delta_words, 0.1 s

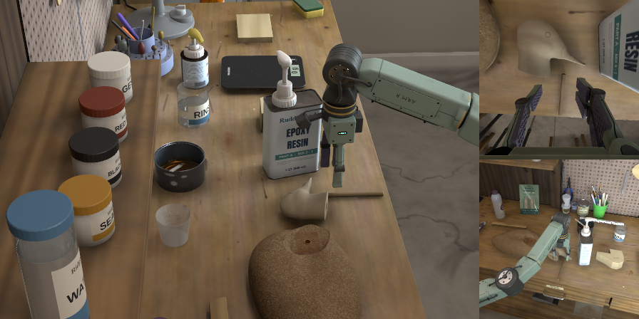R 194 999 1327, 0 100 0, -9 0 100, 60. Base. Camera 1980, 0 59 81, 100 0 0

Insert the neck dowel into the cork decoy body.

R right 5 down 4 away 8 cw 3 B500500500
